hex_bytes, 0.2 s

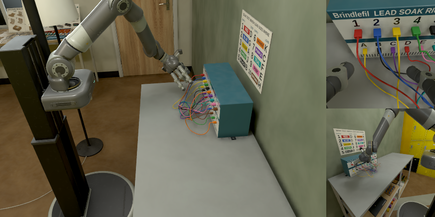R 112 713 1415, 74 68 2, -4 7 -100, 85, tips 0 -55 176, 30 122 159, 0 53 178, -30 124 157. Base. Camera 893, -3 55 83, 100 5 0

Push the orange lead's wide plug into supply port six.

86B81C6958008008006418007D37FF80080080080082E800800800800800800800
